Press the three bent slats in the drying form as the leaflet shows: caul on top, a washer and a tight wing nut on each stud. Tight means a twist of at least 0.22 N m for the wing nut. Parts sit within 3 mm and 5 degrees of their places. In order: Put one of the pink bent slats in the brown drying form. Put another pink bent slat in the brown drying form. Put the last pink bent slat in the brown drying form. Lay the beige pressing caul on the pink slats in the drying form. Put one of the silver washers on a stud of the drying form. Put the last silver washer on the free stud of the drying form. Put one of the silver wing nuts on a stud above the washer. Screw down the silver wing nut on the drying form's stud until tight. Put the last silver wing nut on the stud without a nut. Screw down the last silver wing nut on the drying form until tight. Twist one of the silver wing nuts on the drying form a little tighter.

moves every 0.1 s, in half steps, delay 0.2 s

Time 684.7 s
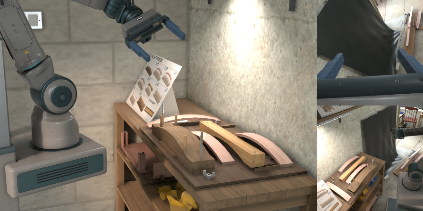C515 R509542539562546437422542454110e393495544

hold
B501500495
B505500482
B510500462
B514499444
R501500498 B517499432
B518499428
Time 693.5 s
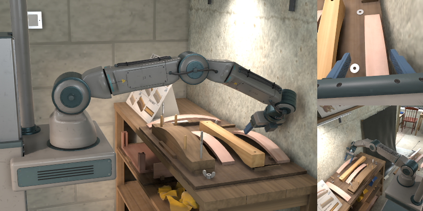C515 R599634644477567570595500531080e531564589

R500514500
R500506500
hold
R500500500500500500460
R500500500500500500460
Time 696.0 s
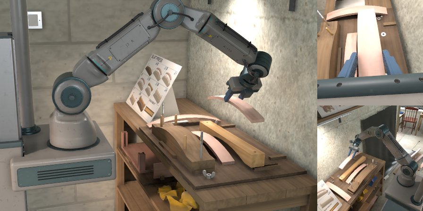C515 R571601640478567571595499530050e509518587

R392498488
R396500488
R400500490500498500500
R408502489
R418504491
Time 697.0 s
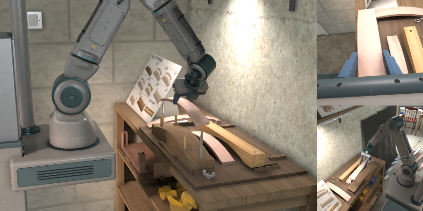C515 R525603635477567570595499532050e483497582

R500500498
hold
R500508500
R498522500500502500500
R498540502500502502500
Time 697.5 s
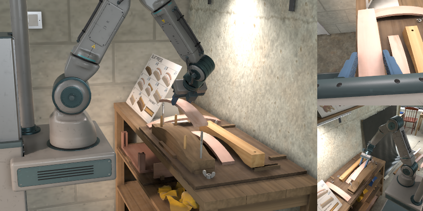C515 R525604635477567570595500532050e483497582

R498554500500504502500
R498558500
R498552500
R498546500
R500546500
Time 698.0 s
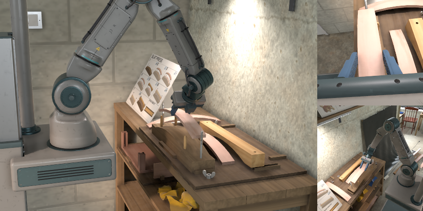C515 R524615635478567571595501530050e490501583

R500548498
R500546498
R500540500
R498528500
R498518500500500500514
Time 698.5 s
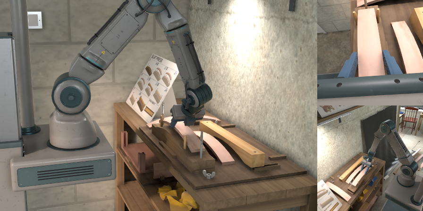C515 R524627635478567571596501529050e499508583

R500506498500500500512
hold
hold
hold
R498502500
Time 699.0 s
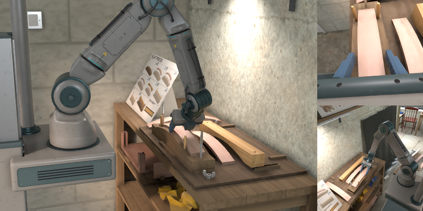C515 R524630635478567571596500529062e502511584

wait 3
R502486500
R508472502
R532468506498500500500
R560478511496500498503
R584494515494502498500
R592504517494502498494
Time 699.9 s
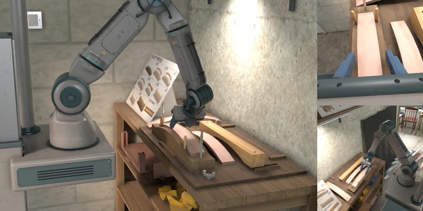C515 R526625636478567571596500529062e500509584

R588512515494502498500
R574516513496502498500
R548522509
R526522504e518522514
Re508512510
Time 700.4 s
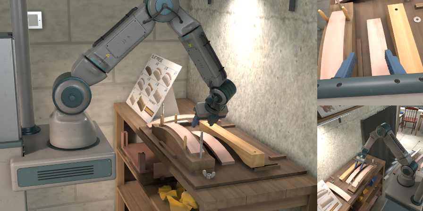C515 R547626639479571567596501528059e506516588

R502504502500500498500
hold
R500500500
hold
R500508500
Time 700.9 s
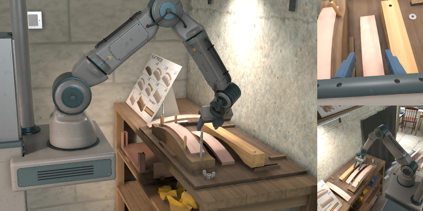C515 R551629640480571567596500528059e509519590

R500524500
R502536500
R502540500
R500534500
R498528500
R500520498
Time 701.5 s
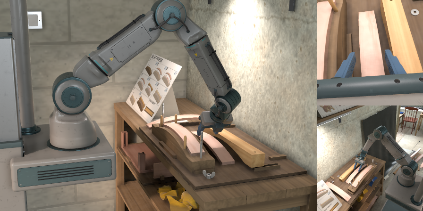C515 R551635640480571567596500528059e512523590

hold
hold
R500500500498500500500
R500500500498500500479
hold
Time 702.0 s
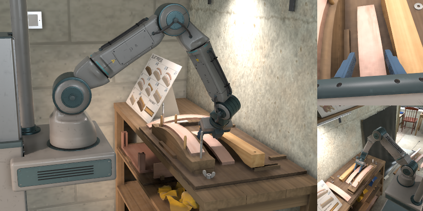C515 R551640640480571567596500528059e514526590

hold
hold
R498490500
R500474500
R500452500
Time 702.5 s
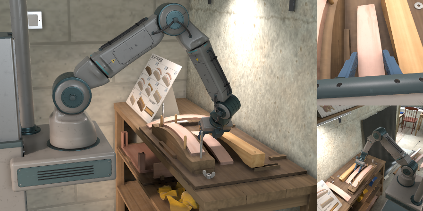C515 R551640640480572567596500528050e514526590

R500436500
R500426502
R500422500
R496422500
R492420498
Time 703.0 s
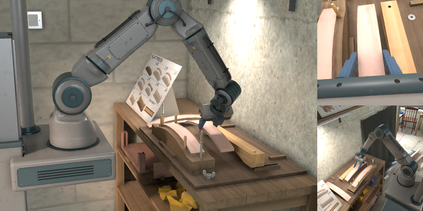C515 R551626640481572567596500528050e508518590

R482420498
R468420495
R446432491502498500500
R424452485502496500500
R412476483500494502500
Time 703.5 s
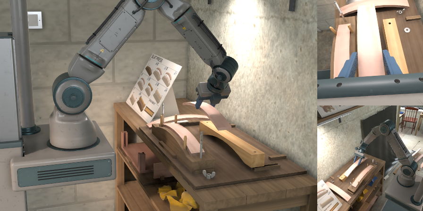C515 R546606639481572567596500528050e496506588

R412492483
R428504487500496500500
R452514491
R476514494
R492508498
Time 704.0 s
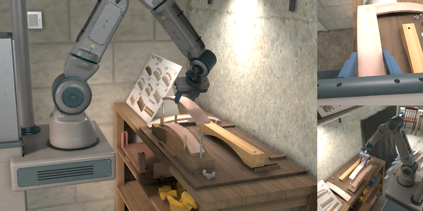C515 R526603636479572566595499531050e481497584

hold
hold
hold
R500516500
R500536498500500502500
R500556498500502502500
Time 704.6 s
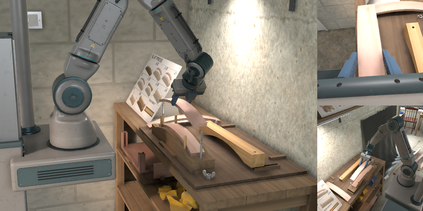C515 R524604635478572566595500531050e481496584

R500562496
R498558498498502500500
R500550500
R500548500
R498546498
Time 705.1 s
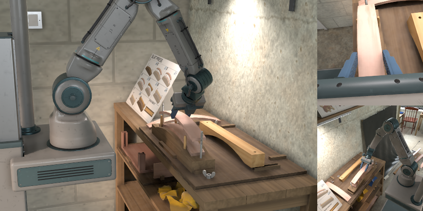C515 R524618635478572566595501530050e490502585

R500538498
R500528500500500500515
R500514500500500500512
hold
hold
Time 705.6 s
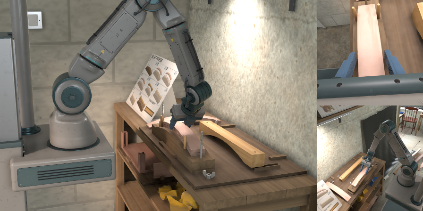C515 R524627635478572566595501530065e497507586

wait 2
R500480500
R500462506
R502450532500506500500
R507456562498514500500
R509474592498522500500
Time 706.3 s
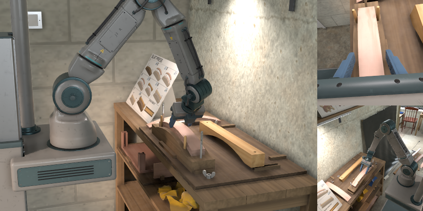C515 R524624635479572566595501530062e495506586

R512492608498526498500
R514504616498528498500
R514506618496528498500
R512506616496530500500
R514504614496532500500
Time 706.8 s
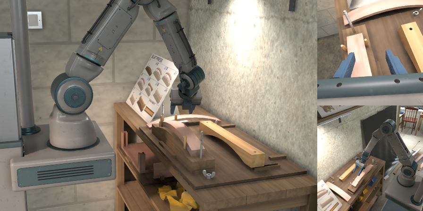C515 R527619657491573567599501513062e489503594

R514504602496536500500
R513506590496538498500e485512552
R511504574496540498500
R511504562496540500500
R511502552496540502500
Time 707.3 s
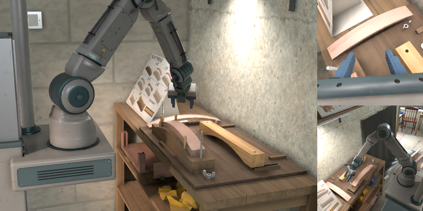C515 R530620683509576564599501484062e487506606

R511502544494540502500
R509500540494540502500
R509500534496538502500
R506500530496538502500
R506500528496538500500
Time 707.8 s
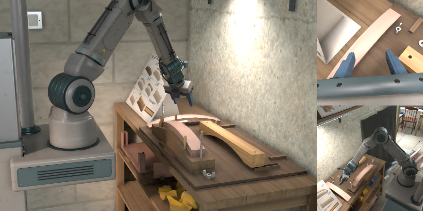C515 R532621696528579554588501452062e482509617

R506500526496538502500
R506502526496538502500e473518542
R506504522496538504500
R502506524496536502500
R502510522498536502500
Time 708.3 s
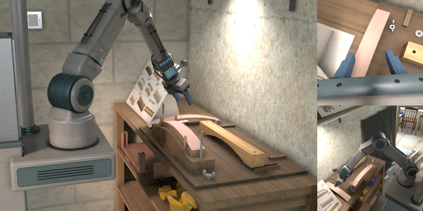C515 R534622703542582539567501426062e474512628

R504512522498534502500
R504516520498532504500
R502522518498528504500
R502528512500520502500
R500530506500510500500
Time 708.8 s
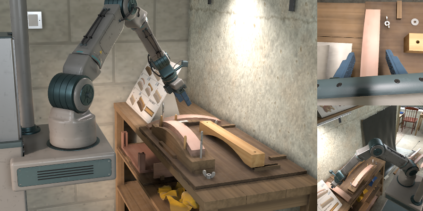C515 R535624709549584523542501409062e472519637

R500520500500504500500
hold
hold
R502516498500500498500
R504534496498502498500
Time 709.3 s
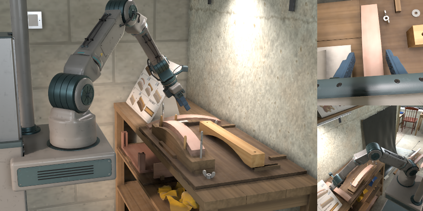C515 R535630710550585518532501405062e471524642

R502546494498502498500
R502540496
R500534498
R500528500
R500516500
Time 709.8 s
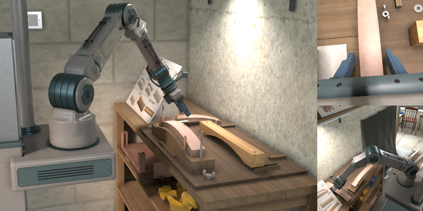C515 R535637710551584517532500405062e471528645

hold
hold
R500500500500500500476
hold
hold
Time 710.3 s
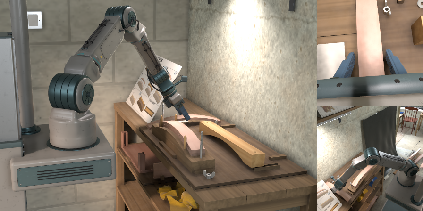C515 R535641710551584517531500405062e470531647

hold
R500498500
R500480500
R500460500
R502434498
R500422496e496458470
R500414498
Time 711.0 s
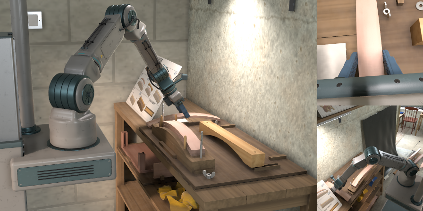C515 R535636710551584517532500405050e471527644

R498414494498498500500
R500414484500490500500
R498416470500482500500
R495426456500474500500
R495442448498468500500
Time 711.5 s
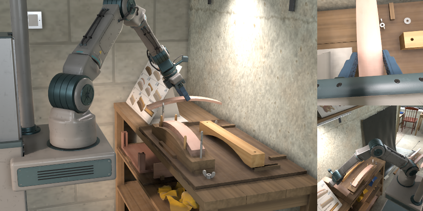C515 R535617708551584518534499406050e470517635

R495462442500464500500
R493476438500464502500
R491486436500462502500
R493492436498462502500
R493498432498460500500
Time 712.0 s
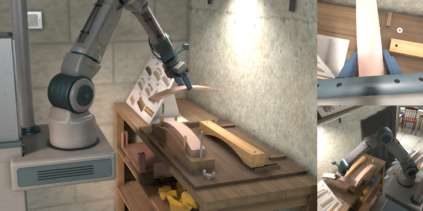C515 R533604695544584531559499419050e472503616

R491500432498460502500
R491502432500460502500
R491500434500462502500
R491502434500462500500
R491500436500460500500
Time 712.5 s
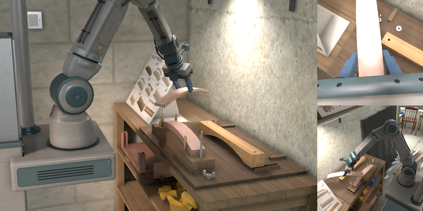C515 R531603679531585543583499444050e480498594

R491502434500460502500
R491502432500460504500e566546369
R491500432500460502500e566562363
R491500432500462502500e556568369
R491500434500462500500
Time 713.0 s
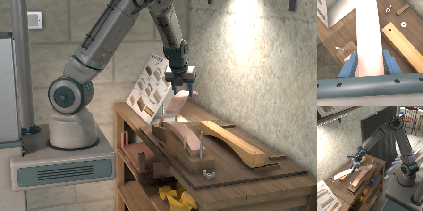C515 R529603663514585551597498475050e492503567

R491502436500464502500
R491502438500464502500
R491504440500466502500
R491506444500468500500
R491506450498472500500
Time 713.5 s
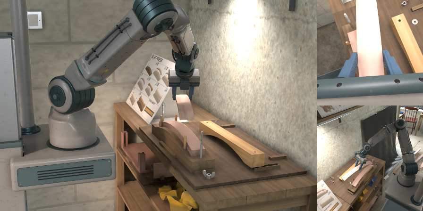C515 R526603646497585553600499508050e502519538

R493510460498476502500
R496512472500484502500
R498510484500492500500
hold
hold
